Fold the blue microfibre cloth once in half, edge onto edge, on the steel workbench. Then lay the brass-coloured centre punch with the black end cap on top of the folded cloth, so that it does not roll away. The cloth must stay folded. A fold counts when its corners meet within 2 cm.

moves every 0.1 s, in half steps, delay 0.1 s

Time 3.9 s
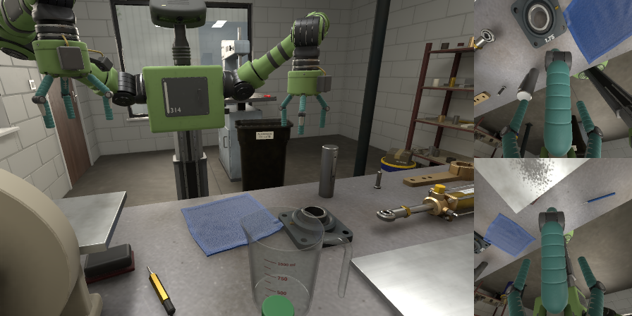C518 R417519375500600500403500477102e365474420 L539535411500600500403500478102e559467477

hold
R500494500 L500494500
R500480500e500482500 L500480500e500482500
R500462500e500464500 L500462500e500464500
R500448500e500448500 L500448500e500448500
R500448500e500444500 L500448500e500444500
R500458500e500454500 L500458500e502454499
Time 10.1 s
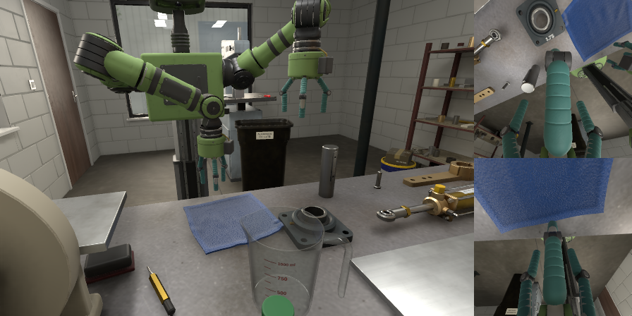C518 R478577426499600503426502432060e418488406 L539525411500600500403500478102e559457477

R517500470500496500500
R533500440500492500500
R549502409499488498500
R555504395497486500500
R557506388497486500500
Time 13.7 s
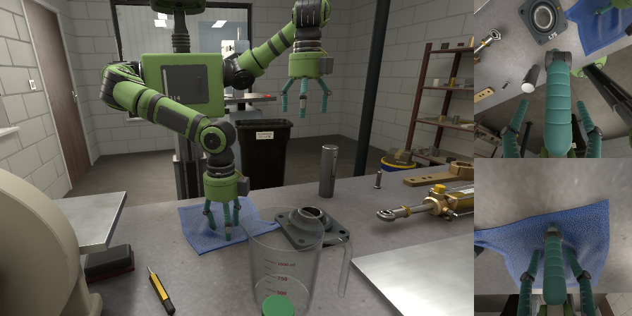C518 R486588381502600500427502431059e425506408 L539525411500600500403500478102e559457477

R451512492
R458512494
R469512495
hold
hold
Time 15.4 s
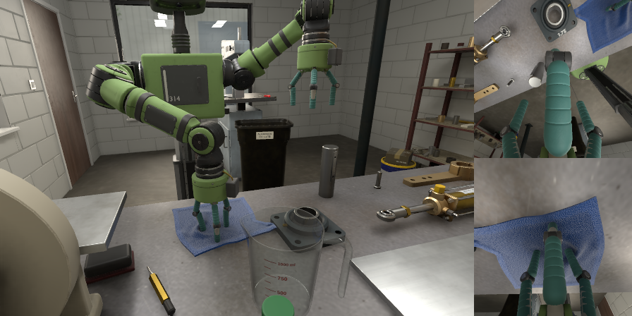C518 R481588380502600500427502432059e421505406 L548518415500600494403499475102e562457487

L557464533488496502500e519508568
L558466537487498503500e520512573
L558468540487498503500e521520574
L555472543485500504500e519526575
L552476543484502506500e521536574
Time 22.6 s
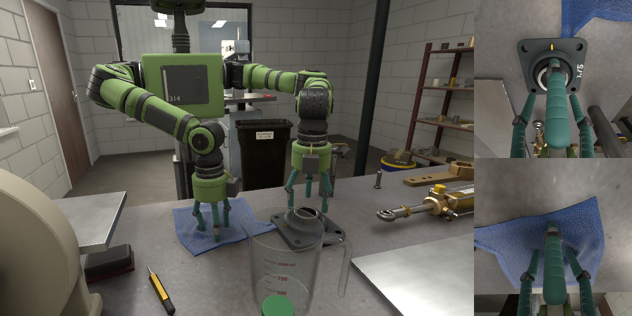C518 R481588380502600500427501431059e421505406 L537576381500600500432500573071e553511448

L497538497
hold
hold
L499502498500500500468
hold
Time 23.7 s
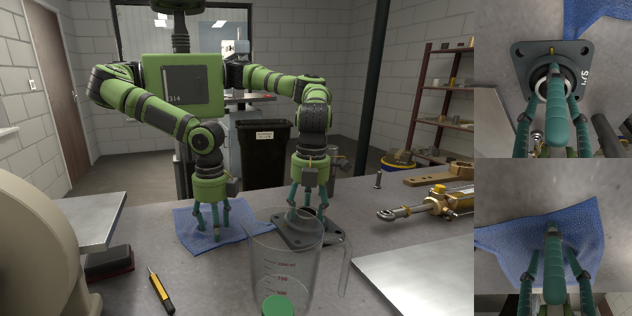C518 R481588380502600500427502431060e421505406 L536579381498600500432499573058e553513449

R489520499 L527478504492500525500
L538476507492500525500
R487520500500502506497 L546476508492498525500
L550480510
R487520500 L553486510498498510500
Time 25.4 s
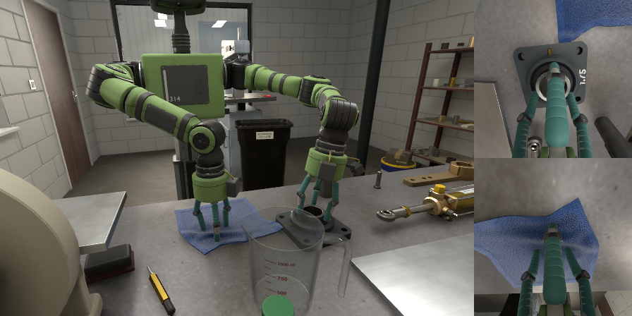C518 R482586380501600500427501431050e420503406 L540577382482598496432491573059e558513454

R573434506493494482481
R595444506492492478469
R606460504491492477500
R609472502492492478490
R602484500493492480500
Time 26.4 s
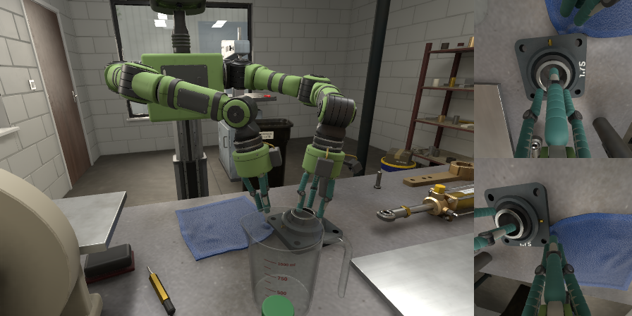C518 R512573381523597493434510426009e436503413 L539575381481598495433491573041e558513453

hold
L492488496
L490480498498500501490
L486478496500500497490
L482482494500500494490
L487498498502500493469
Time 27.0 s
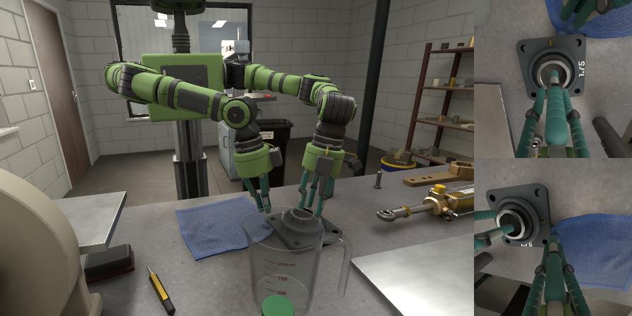C518 R512574381523597493434511426009e436503413 L537573381481598495433491573029e557512453

L492512499
L493528498
L493542498
L492550496
L492550496500500500534
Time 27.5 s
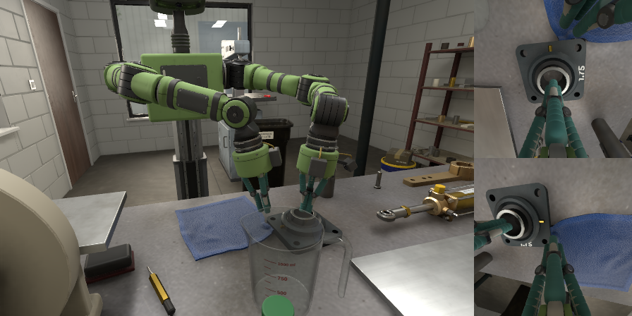C518 R512574381523597493434511426009e436503413 L536577381484599496432492573002e556514452

L493538498
hold
hold
L503516500500500500500
hold
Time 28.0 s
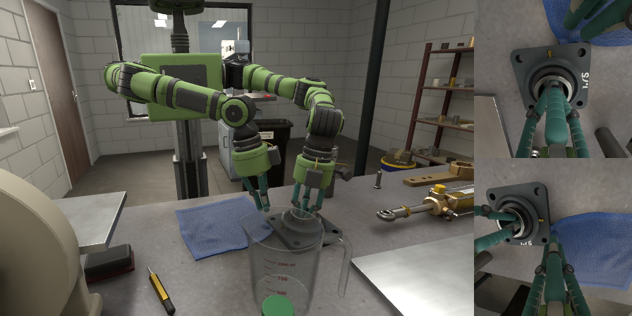C518 R511573381524597493434510426009e436503413 L534581380484599495432492573026e555516451

hold
L506508500498500507500
L508502501496500514500e514498517
L513496502493500522500
L517490504491500523500
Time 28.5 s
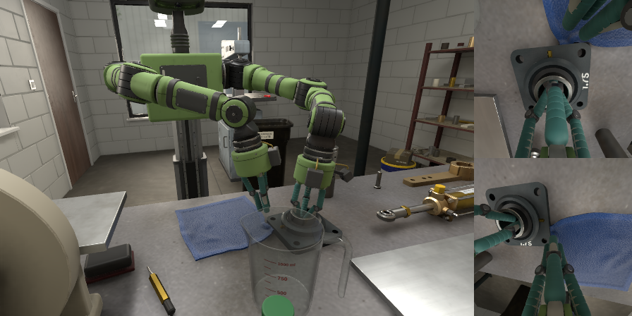C518 R511573381524597493434511426009e436503413 L534581380480598494433491573027e556516453

L521488506491500523500
L521488506491500523500
L518490506
R503500500
hold
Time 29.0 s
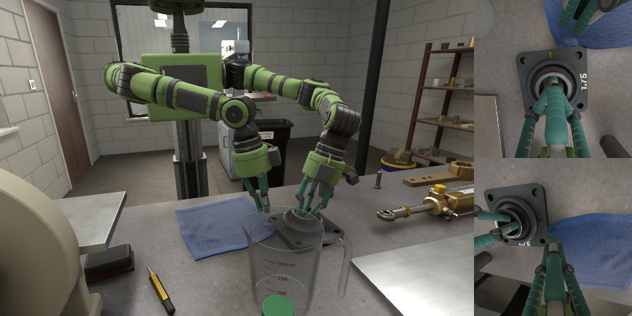C518 R511573381524597493434511426009e436503413 L536579381465593488435485574029e559517457

hold
hold
R506520500491496508503 L508504504503500495490
R507540499483492514491 L507506505508500491490
R510558502476488518500 L505510506508500491490
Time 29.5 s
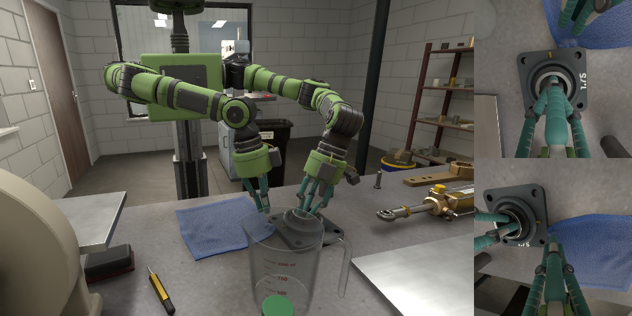C518 R512576381521597490435506424007e438504414 L536579381467594490435485574023e559517456

R510562499476488518500 L500514503506500495471
R507560499482492513500 L497522503
R504554499 L494524500
R503550500
R501544502498500501500
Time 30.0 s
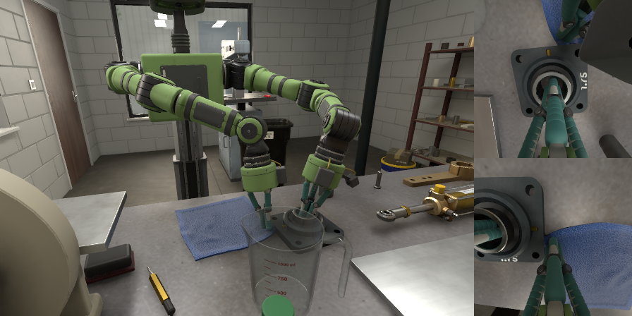C518 R513587381514597480439492421002e445511420 L536582381469595492434484574005e558518455

R501532502
hold
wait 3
L505506496
hold
hold
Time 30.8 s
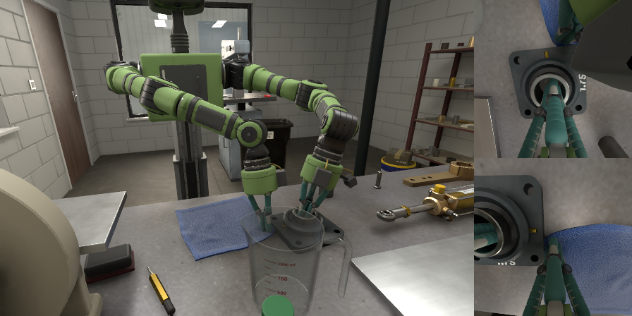C518 R513587381513597479439491421002e446512421 L535582382469595492434485574005e557518455

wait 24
R497532500 L514506498
R494534500 L525506502
R490536498 L537506503
R487538498 L545506506
R485538497 L549506508
R480540496 L553508510
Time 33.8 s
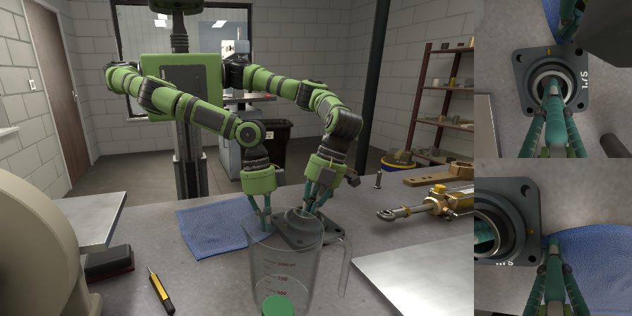C518 R513587381515597479439492421002e445511420 L538581382468594491435485574005e558518455

R478540495 L557508512
R506506495501500502500 L503506495501500502500
hold
hold
L496506493500500500500
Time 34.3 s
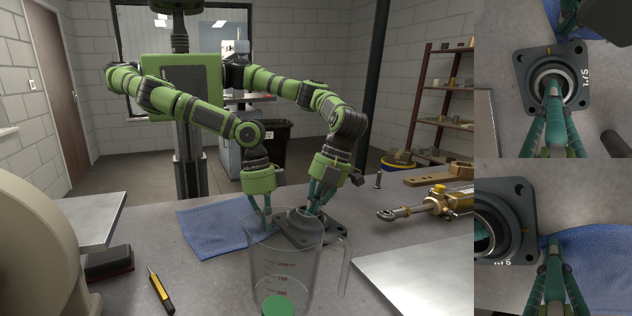C518 R514587381515597479440492421002e444511420 L539581382467594491435484574002e558518456

hold
hold
R497516497 L500502497
R497526500
R496528511500504500500 L502502499
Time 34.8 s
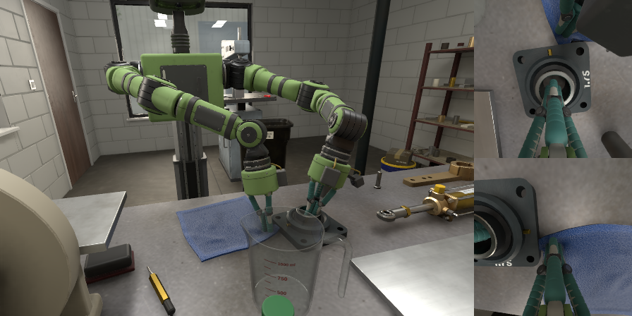C518 R514587380515597479439492421002e445511420 L539581382468594491435485574002e558518456

R494530526500508500500 L501502502
R492530541503512500500 L501504502
R493530553504514502500 L501504504
R494530558505516503500
R495530556505516503500e496512498 L502502506
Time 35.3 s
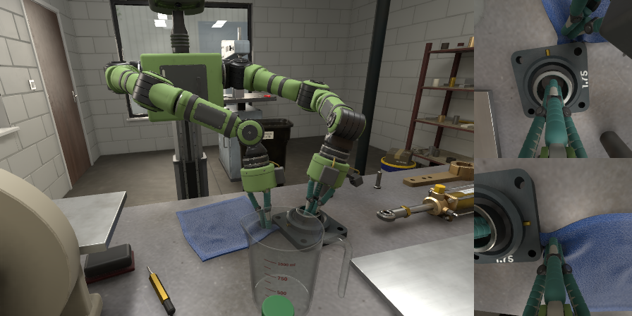C518 R513587386515596475434491426002e443508418 L539581383468594491435485574002e559518457

R496530554507516502500 L502502506
R497530552507516502500 L502502506
R498530554507514502500 L502502506
R501530554507514502500 L502502506
R500530547 L502502506
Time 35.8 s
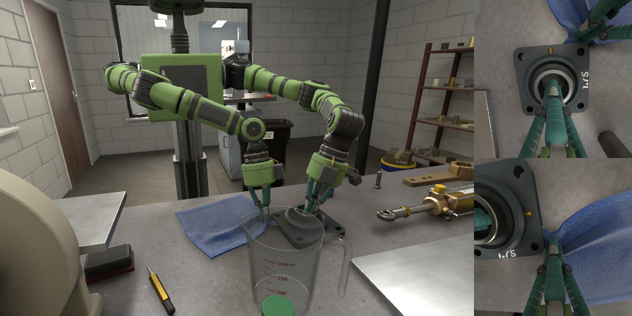C518 R514587392512596473425491434002e443507418 L539581384468594491435485574002e560518458

hold
R499530527
hold
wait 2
R501516510 L499502496
R501506504 L495502494
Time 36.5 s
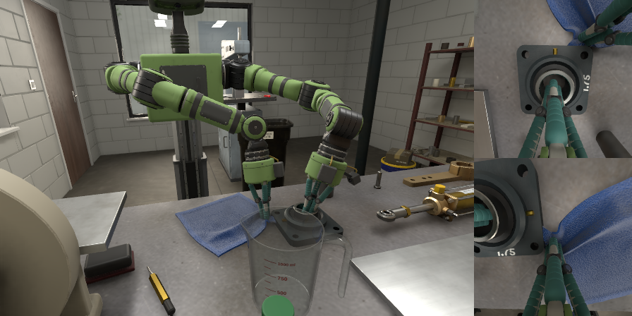C518 R514587394512596474424491435002e443507418 L538581385468594491435485574002e561518459

R508504506 L489502493
R515504511 L486502493
R521504516 L486500496
R528504521
R527504519502500499500
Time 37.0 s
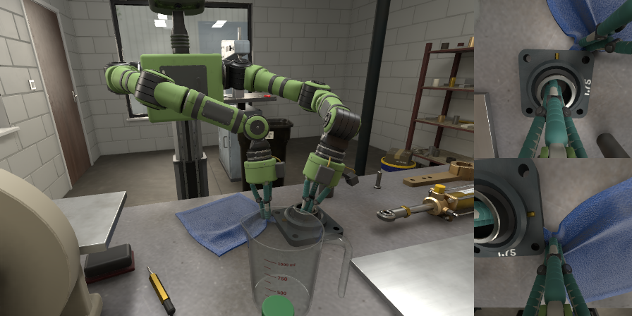C518 R515587395510596476424491435002e445508420 L537581384468594492435485574002e560518458

hold
L495502497
hold
hold
hold
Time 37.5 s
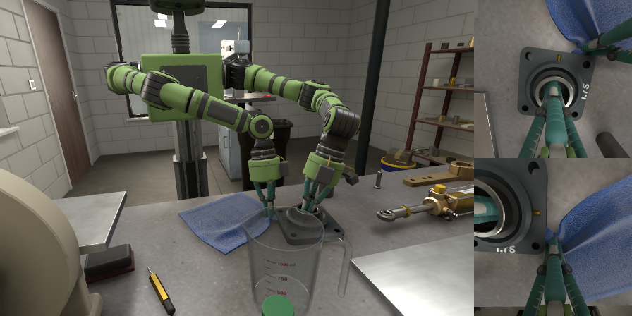C518 R517587396509597476424491435002e447508422 L537581384469595491435485574002e560518458

R514502507 L492502499
R519502510e508514509 L490502501
R522502513e505528509 L490502503
R522502513e502530509 L491502505
R513500510e494522500 L495502504
R504498505 L501500504
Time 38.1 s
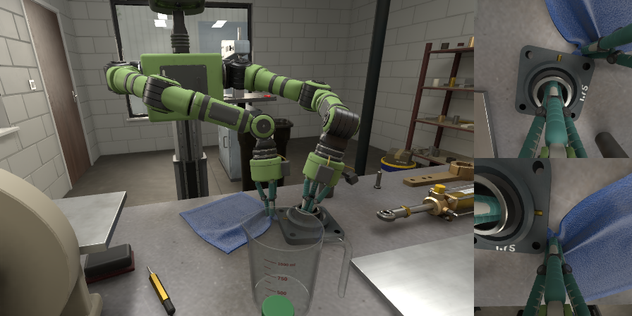C518 R518587397509597476424491435002e447512423 L537581385469595491434485574002e561518459

R500498503
L501500502
hold
hold
hold
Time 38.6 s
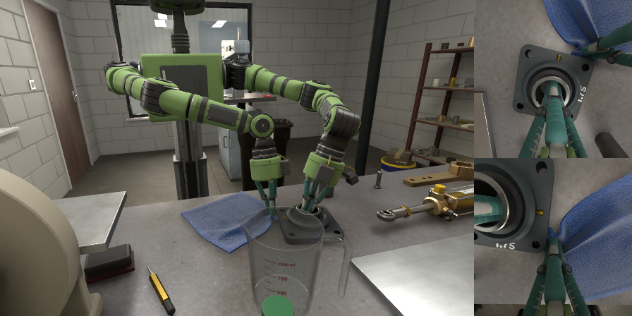C518 R518587398511597476424492435002e446512421 L537581385467594491435484574002e561518460

hold
hold
hold
L503500503
hold
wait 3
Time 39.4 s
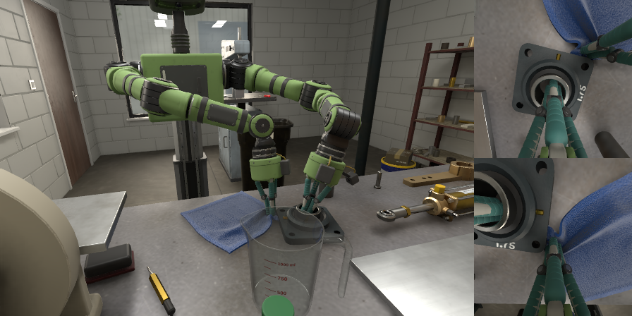C518 R518587398511597476424492435002e446512421 L538581386467594491435484574002e561518460

R500496500e501496502 L500496500e500490500
R501482502e501482502 L500482500e500476500
R501464502e501464502 L500464500e500458500
R500450500e500450500 L501450502e500448500
R500446500e500446500 L501448502e500446500
R499456498e500456500 L500458500e500456500
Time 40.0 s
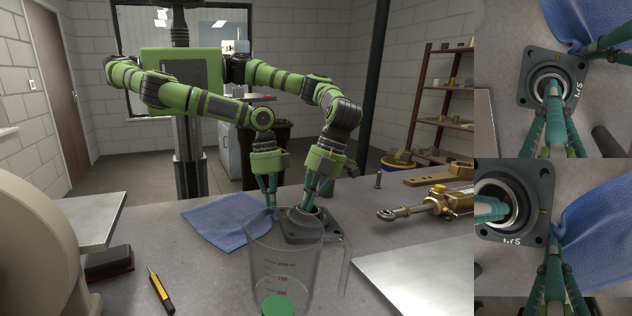C518 R518580398511597476424492435002e446505421 L538574386467594491435484574002e562511460

L500476500
hold
hold
R500500500
hold
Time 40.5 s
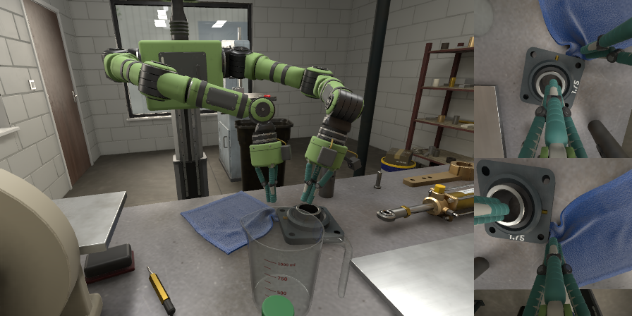C518 R518577398511597476424492435002e446502421 L538571386467594491435484574002e562507460

hold
R467494507505494503510 L492488515503486497510
R431490514508486506517 L482476531507472496508
R395488521512480508500 L472472547509458495500
R376490527513476510515 L466474555510454494503
R368498530516474510500 L464480560510452494500
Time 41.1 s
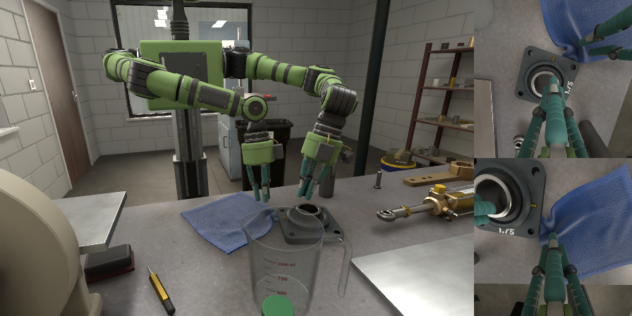C518 R508576400509598481429493429022e433499412 L535568390471595490424484563010e566505466

R367504532518472511511 L465486561510452494510
R368512530519472513500 L465492561512452495500
R368516530517472514511 L465498561512454495505
R370524529516474513500 L465500561512454495500
R376532530516474513509 L465502561512454495505
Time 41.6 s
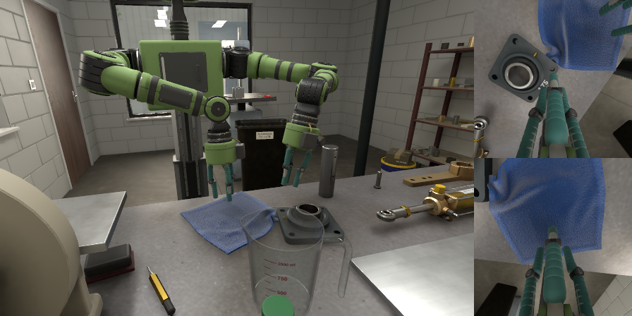C518 R479577406504600494446497416048e412496404 L527566404479597489406484532025e570504473

R389540526516476510500 L465504561512452495500
R404544523515478511504 L465506564513452494505
R428546517512482508500 L467508563513452494500e505494509
R450542516508488506500 L465510561510452494505e502498506
R477530525505500503500 L465510561510452494500
